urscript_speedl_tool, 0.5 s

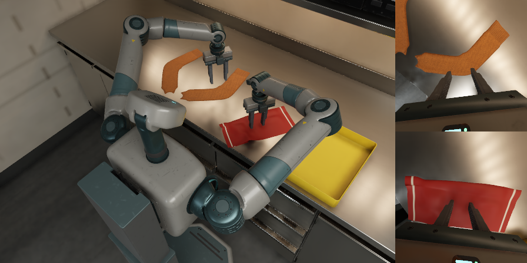R 191 1127 954, 0 100 0, 96 0 27, 46. L 25 1041 1180, 1 100 0, 97 -1 26, 60. Base. Camera 2060, -6 77 63, 100 7 0

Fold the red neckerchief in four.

speedl(in_tool([-0.072, -0.043, 0.000, 0.00, 0.00, -0.82]), a=5) # right
rq_move(163) # right
speedl(in_tool([0.000, 0.000, 0.000, 0.00, 0.00, 0.00]), a=5) # left
rq_move(135) # left
set_base([0.000, 0.000, 0.000])
